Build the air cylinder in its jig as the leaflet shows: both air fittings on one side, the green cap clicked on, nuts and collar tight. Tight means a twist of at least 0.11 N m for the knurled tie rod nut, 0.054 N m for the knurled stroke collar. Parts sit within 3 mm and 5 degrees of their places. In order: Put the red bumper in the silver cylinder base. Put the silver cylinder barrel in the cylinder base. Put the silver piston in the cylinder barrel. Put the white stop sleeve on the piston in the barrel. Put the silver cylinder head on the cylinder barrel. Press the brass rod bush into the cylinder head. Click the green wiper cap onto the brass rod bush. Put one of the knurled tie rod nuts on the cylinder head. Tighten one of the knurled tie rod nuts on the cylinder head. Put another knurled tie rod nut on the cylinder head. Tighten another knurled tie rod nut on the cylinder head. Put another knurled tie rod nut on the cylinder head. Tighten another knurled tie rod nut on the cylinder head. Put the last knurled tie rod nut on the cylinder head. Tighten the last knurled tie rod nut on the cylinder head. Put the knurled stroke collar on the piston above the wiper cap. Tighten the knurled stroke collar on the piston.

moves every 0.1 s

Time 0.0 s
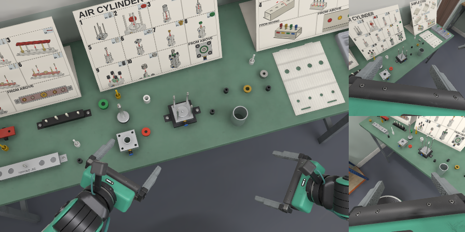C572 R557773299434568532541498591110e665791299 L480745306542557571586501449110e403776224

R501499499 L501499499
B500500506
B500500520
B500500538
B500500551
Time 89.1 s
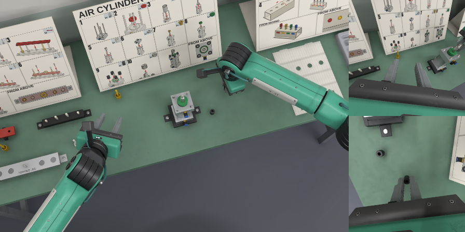C572 R541832380500600500460500592014e619772328 L458799344519557580597500476038e402768219

R479460490500458500500
R475462489500454500500
R473463488500452500500
R472464488500451500500
R471464488500451500500
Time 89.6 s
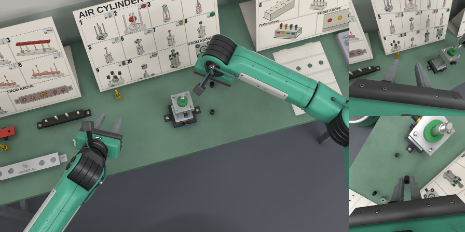C572 R528812375500600500405500531014e609761329 L458799344519557580597500476038e402768219

R471465488501452500500
R471466487501453500500
R474469488500456500500
R478474490500463500500
R484480492500473500500
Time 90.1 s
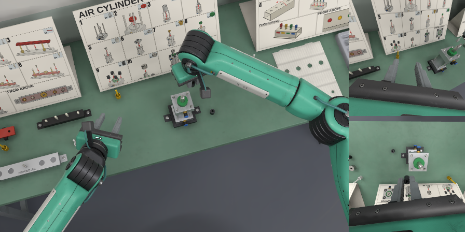C572 R513795369500600500412500452014e595751327 L458799344519557580597500476038e402768219

R492489496500485500500
hold
hold
hold
hold
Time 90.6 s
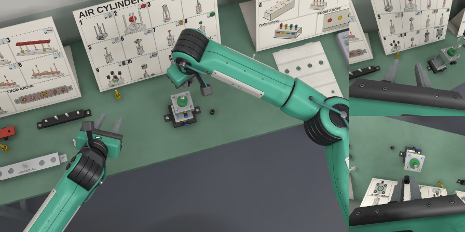C572 R510793368500600500420500440014e593750326 L458799344519557580597500476038e402768219

hold
hold
R502498499
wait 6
R502507498
R502514498
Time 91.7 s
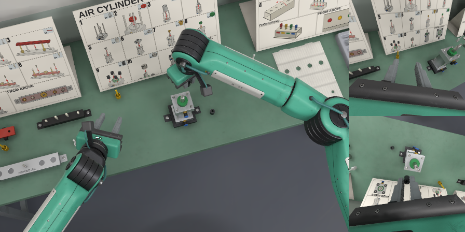C572 R510794368500600500420500441014e593750326 L458799344519557580597500476038e402768219

R502520499500500501500
R501522499
R501523499
R501521499
R502516498
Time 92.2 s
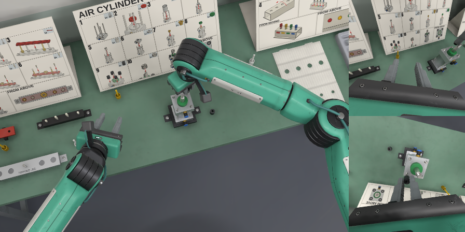C572 R510806368500600500420500441014e594756327 L458799344519557580597500476038e402768219

R502510499
R501508499
R501508499
hold
hold
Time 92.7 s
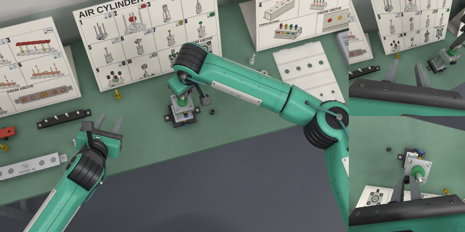C572 R510810368500600500420500441014e595759327 L458799344519557580597500476038e402768219

R501500499
hold
R501500499500500500510
R501500499500500500505
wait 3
R501498499
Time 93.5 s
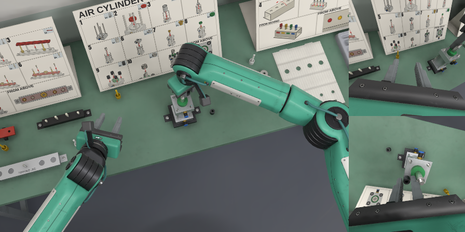C572 R510811368500600500420500441019e594759326 L458799344519557580597500476038e402768219

R501498499500500500481
hold
hold
hold
R501498499500504501500
R501498499500525501500
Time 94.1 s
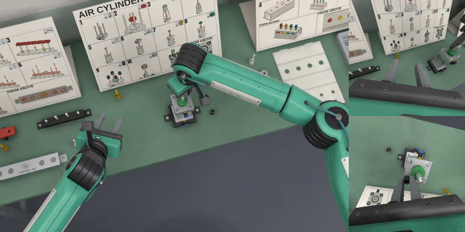C572 R510811368500600500418500442014e595759326 L458799344519557580597500476038e402768219

R501498499500547500500
R501498499500558500500
R501498499500560501500
R502498499500560501500
R501498499500560501500
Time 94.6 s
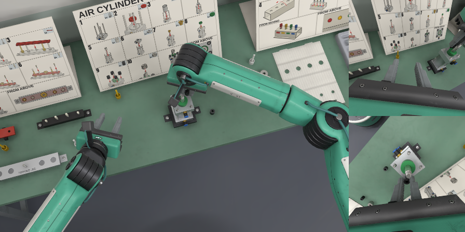C572 R510811368500600500407500538014e595759327 L458799344519557580597500476038e402768219

R501498499499560501500e496506499
R501498499499560501500
R501498499500561501500
R501498499500560500500
R501498499500561500500
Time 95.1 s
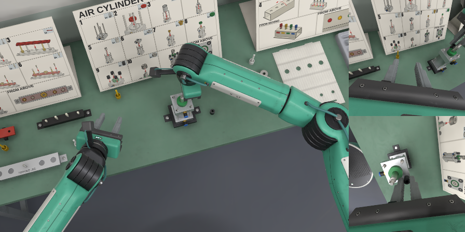C572 R510811368500600500492500600014e594761326 L458799344519557580597500476038e402768219

R501498499500561501500
R501498499500561501500
R501498499500561501500
R501498499500561500500
R501498499500561500500e495508498
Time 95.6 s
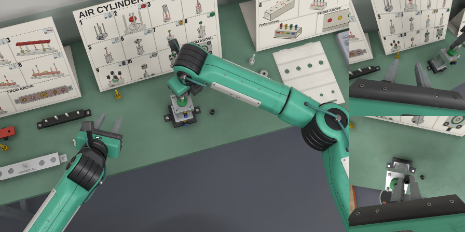C572 R510811367500600500586500551014e594763326 L458799344519557580597500476038e402768219

R501498499500561500500
R501498500500560501500
R501498500500560501500
R501498499499561501500
R501498499499560501500
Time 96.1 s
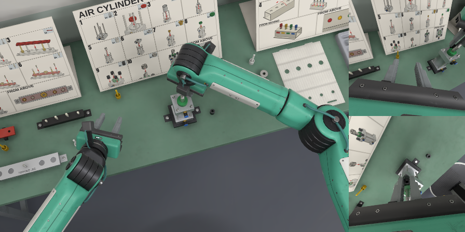C572 R510811368500600500583500444014e594766326 L458799344519557580597500476038e402768219

R501498499500560500500
R501497499500560500500
R502497499500558500500
R502499499500546501500
R502499499499529501500
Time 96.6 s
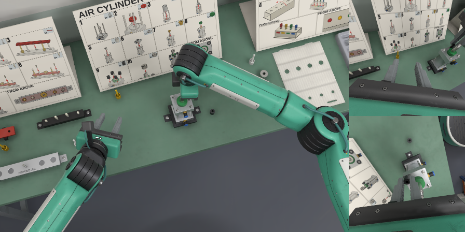C572 R510810368500600501496501400014e594768326 L458799344519557580597500476038e402768219

R501498499499514500500
hold
hold
hold
R501498499500500501510
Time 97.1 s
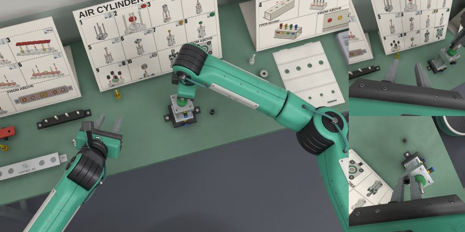C572 R510810368500600500484500401014e593768325 L458799344519557580597500476038e402768219

R501498499500500501505
R502498499500498500500
R502496500500487500500
R502493501500474500500
R502493501500459500500
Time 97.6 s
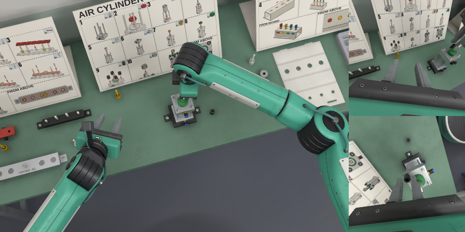C572 R510809368500600500503500400019e593767326 L458799344519557580597500476038e402768219

R502495500500449500500
R502497499500444500500
R502498499501443500500
R502499499501442500500
R501499499501442500500
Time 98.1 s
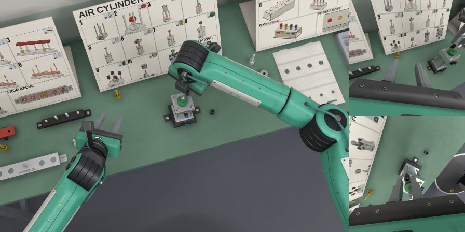C572 R511808368500600500586500449019e594763326 L458799344519557580597500476038e402768219

R501499499501442500500
R501499499500443500500
R501499499500442500500
R501499499501442500500
R502499499501442501500
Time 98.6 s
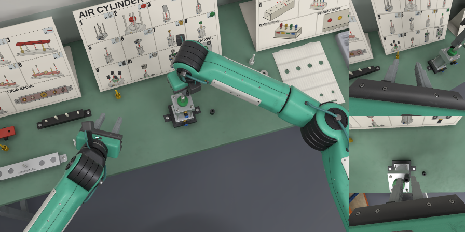C572 R511808368500600500586500551019e594761326 L458799344519557580597500476038e402768219

R502499499500442500500
R502499500500443500500
R501499499501443500500
R501499499501442500500e497502499
R501498499500443500500
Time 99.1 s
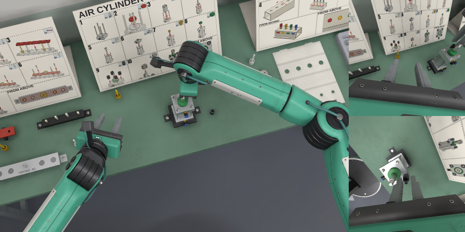C572 R511808368500600500496500600019e595760326 L458799344519557580597500476038e402768219

R501499499500442500500
R501499499501442500500
R502499499501442500500
R502499499500443500500
R501502499500443500500
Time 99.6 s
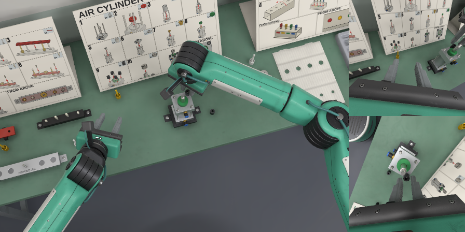C572 R511808368500600500411500545019e595759327 L458799344519557580597500476038e402768219

R500505498500442500500
R500505498501442500500
R501503498501445500500
R501501498500457500500
R501500499500472500481
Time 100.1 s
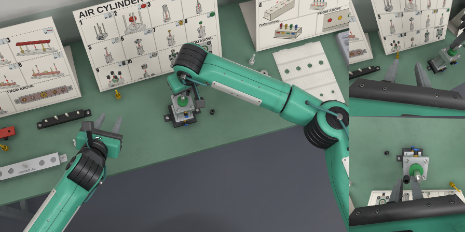C572 R510810368500600500413500451019e595759327 L458799344519557580597500476038e402768219

R501499499500486500500
hold
hold
R501499499500505500500
R501499499500525500500
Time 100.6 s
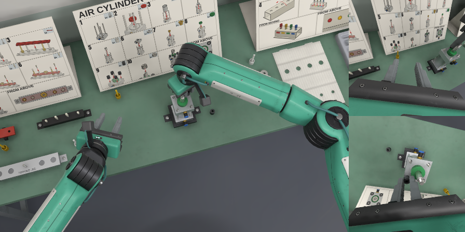C572 R510810368500600500418500442014e595759327 L458799344519557580597500476038e402768219

R501499499500547500500
R501499499500558500500
R501499499499560501500
R501499499499560501500e497506499
R501498499500560501500
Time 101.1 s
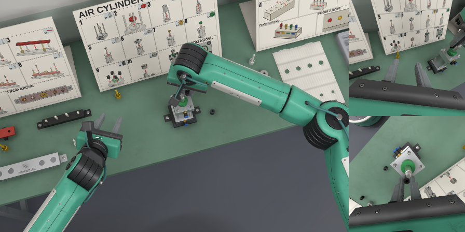C572 R510810368500600500407500537014e595760326 L458799344519557580597500476038e402768219

R501498499500561500500
R501498499499561500500
R501498499500560501500
R501498499500560501500
R501498499500560501500
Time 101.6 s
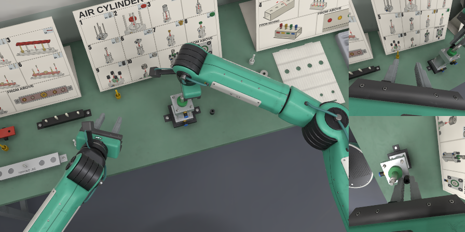C572 R510810368500600500493500600014e595761326 L458799344519557580597500476038e402768219

R501498499499560501500e495507499
R501498499499560501500
R501498499499561500500
R501498499499561500500
R501498499500561501500
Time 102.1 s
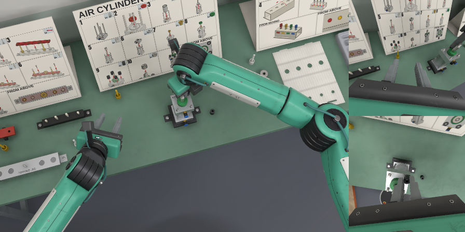C572 R510811368500600500587500550014e594764326 L458799344519557580597500476038e402768219

R501498499500560501500
R501498499499560501500
R501498499499560501500
R501498499500560500500
R501498499500561500500
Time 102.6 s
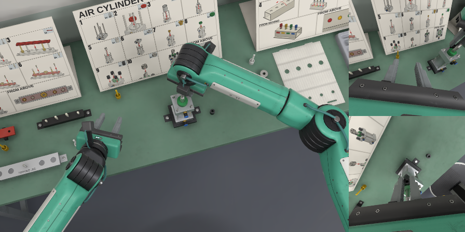C572 R510811368500600500583500445014e594765326 L458799344519557580597500476038e402768219

R501498499500561500500
R501498499499560501500e495508498
R501498499499558501500
R502498499500545500500
R502498499500528500500
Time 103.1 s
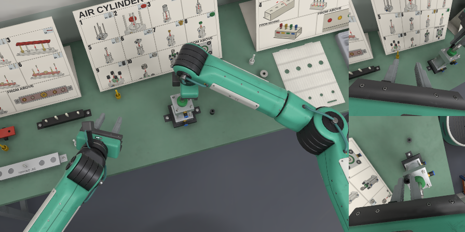C572 R510811368500600500496500400014e593768325 L458799344519557580597500476038e402768219

R501498499499514500500
hold
R501498499
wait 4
R501497499
hold
hold
R501497499500500501510
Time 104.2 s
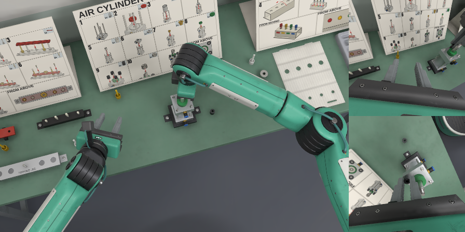C572 R510811368500600500484500401014e593768325 L458799344519557580597500476038e402768219

R501497499500500501505
R502498499500500500500
hold
R502498500500493500500
R502493501500481500500
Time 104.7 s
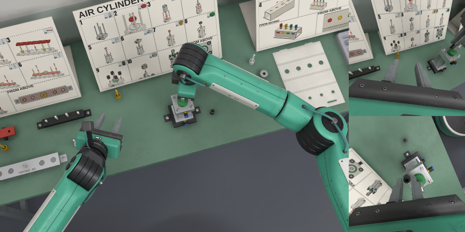C572 R510810368500600500488500401019e593768325 L458799344519557580597500476038e402768219

R502492501501467500500
R502494500501454500500
R502497499500446500500
R502498499500442500500
R502499499501442500500
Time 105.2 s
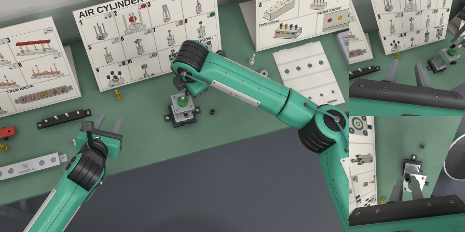C572 R511808368500600500566500425019e593764326 L458799344519557580597500476038e402768219

R502499499501442500500
R501498499500443500500
R501499499501442500500
R501499499501442500500
R501499499500443500500
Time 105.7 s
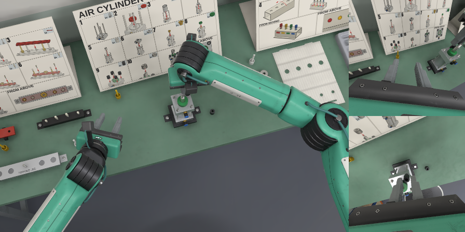C572 R511808368500600500597500522019e594762326 L458799344519557580597500476038e402768219

R501499499500443500500
R501499499501442500500
R501498499501442500500
R502499499500442500500
R502499499500442500500
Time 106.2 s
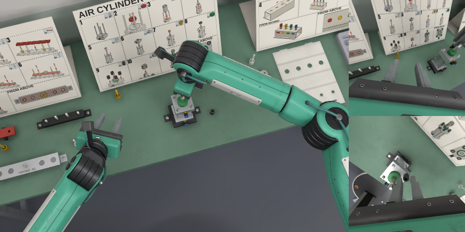C572 R511808368500600500528500596019e594760326 L458799344519557580597500476038e402768219

R501499500500442501500
R501499499500443500500
R502499499501443500500e498503499
R501499499501442500500
R502499499500442500500
